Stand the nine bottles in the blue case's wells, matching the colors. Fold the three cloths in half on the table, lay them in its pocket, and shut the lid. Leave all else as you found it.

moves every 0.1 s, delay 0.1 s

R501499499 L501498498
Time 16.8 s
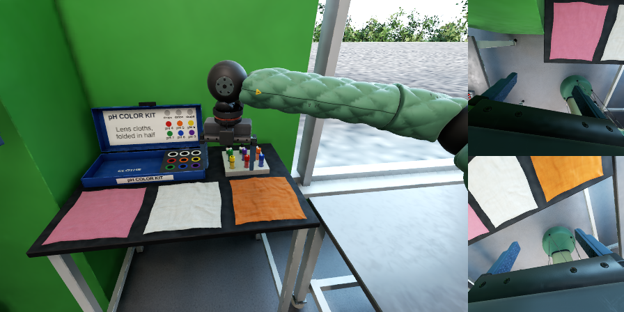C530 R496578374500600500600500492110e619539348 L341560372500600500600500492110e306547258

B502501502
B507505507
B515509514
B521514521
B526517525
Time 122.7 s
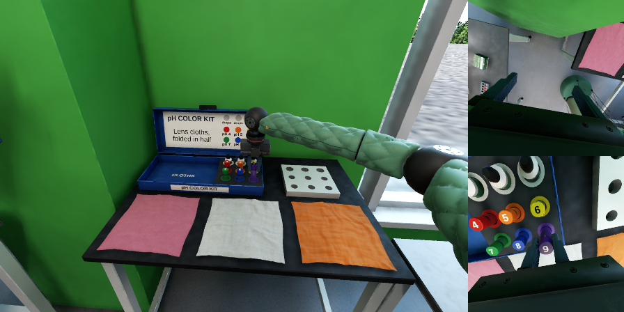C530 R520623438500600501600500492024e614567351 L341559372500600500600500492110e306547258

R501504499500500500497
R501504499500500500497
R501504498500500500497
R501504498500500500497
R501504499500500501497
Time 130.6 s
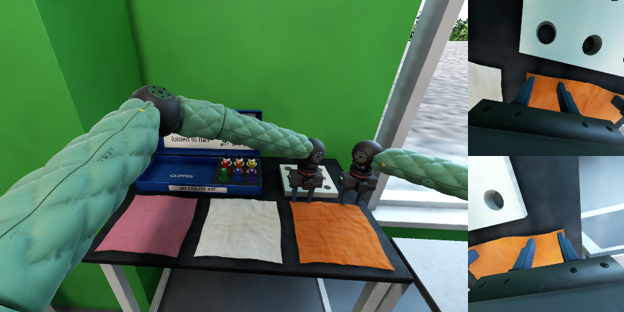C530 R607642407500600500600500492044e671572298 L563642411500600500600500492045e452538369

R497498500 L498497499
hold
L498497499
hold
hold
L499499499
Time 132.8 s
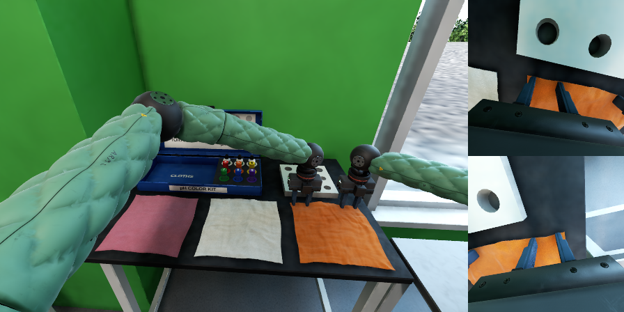C530 R607646408500600500600500492037e671573299 L563646412500600500600500492037e453541370

L498501499500500500495
R499501499500500500495
L499501499500500500495
R499501499500500500495
L499500499500500500495
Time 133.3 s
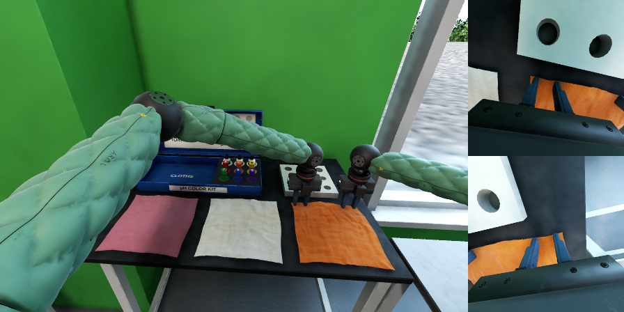C530 R607646408500600500600500492025e671573299 L563646412500600500600500492028e453541370

R498501499500500500495 L499501499
L499501499500500500495
R498501499500500500495
L498501499500500500495
R499501499500500500495
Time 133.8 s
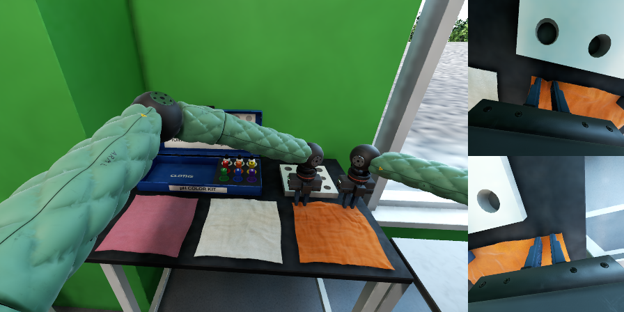C530 R607646408500600500600500492017e671573300 L563646412500600500600500492017e453541370

L497501499500500500495
R499500499500500500496
L498501499500500501496
R498501499500500500497
L498501499500500500497
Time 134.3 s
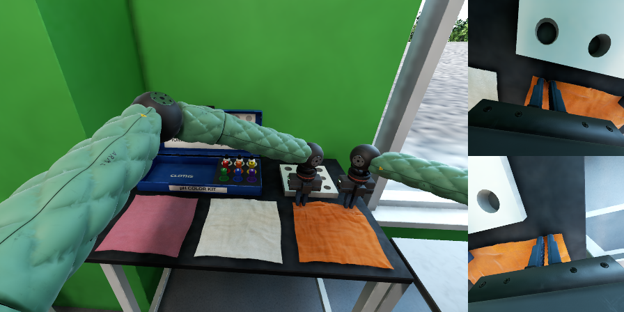C530 R607646408500600500600500492001e671573299 L563646412500600500600500492012e453541370

R499501499500499500497
L497500500500500500497
hold
L497501499501500501497
hold
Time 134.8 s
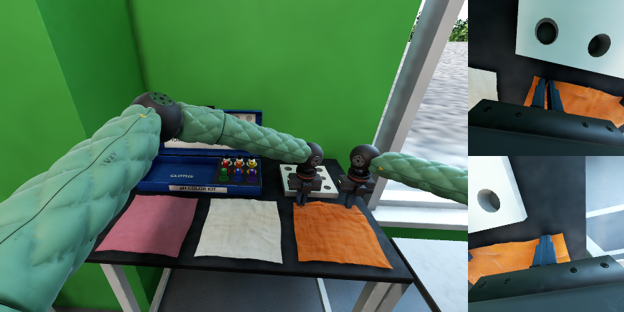C530 R607646408500600500600500493000e671573300 L563646412500600500600500492003e452541370

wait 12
L497502500
hold
hold
R498497499500500499540
R498493499500500499540
R496492499501500500540 L497502499500499500500
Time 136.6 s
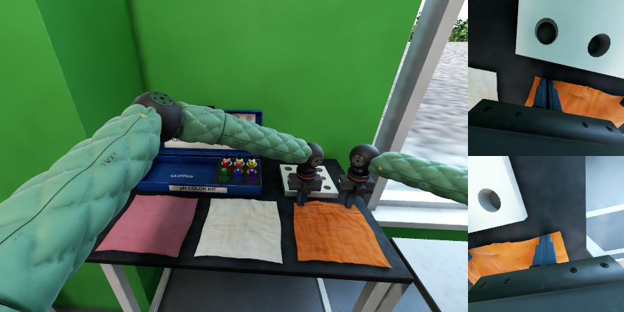C530 R607645408500600500600500493012e671573300 L563646412500600500600500492002e452541370

R495492498501500500540
R495496497500500500521
R496499498
R498501498
R499501499
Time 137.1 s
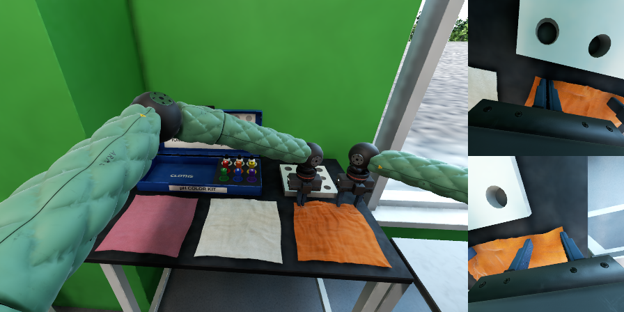C530 R605644407500600500600500493055e671573299 L563646411501600500600499493002e452541370

R499501499
hold
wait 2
R499499499
R499501499
R499504499
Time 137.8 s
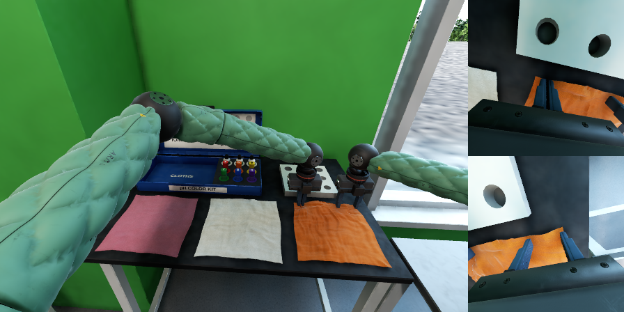C530 R605645407500600500600500493055e671573299 L563646411500600500600499493002e452541370

R499505500
R499505500
R499504500
R499503500
hold
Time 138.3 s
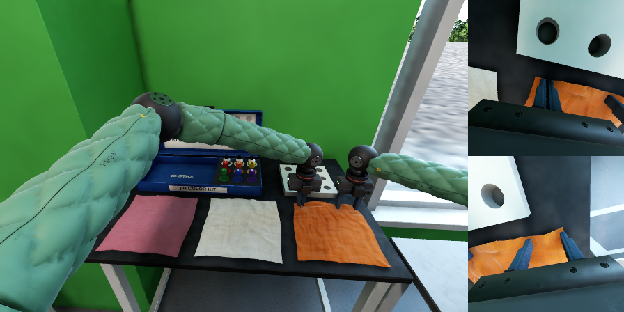C530 R605646407500600500600500493055e671574300 L563646412500600500600500493002e452541370

R499502500
hold
hold
R499502500500500500497
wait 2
R499501499501500500497
hold
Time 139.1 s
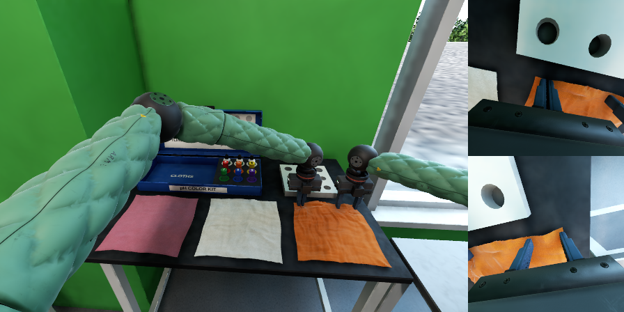C530 R605646407500600500600500493051e671574300 L563646412500600500600500493002e452541370

R499502499500500500497
hold
R499501499500501500497
hold
R499502499500500500497
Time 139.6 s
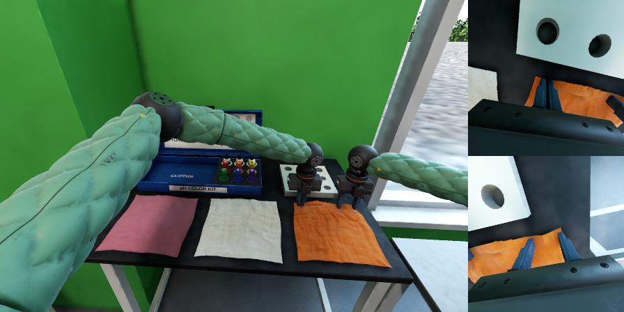C530 R605646407500600500600500492047e671574300 L563646412500600500600500493002e452541370

hold
R499501499500500500497
hold
R499502499500500500497
hold
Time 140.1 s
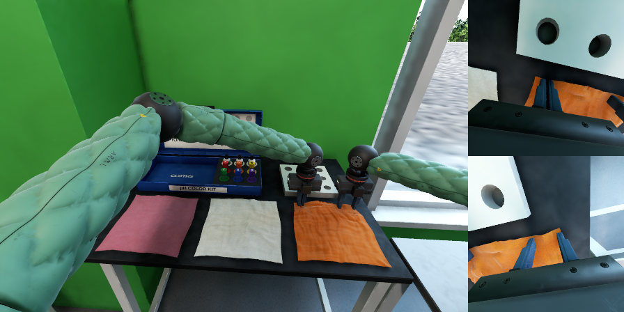C530 R605646407500600500600500492041e671574300 L563646412500600500600500493002e452541370

R499502499500500500497
hold
R499502499500500500497
hold
R499501499500500500497
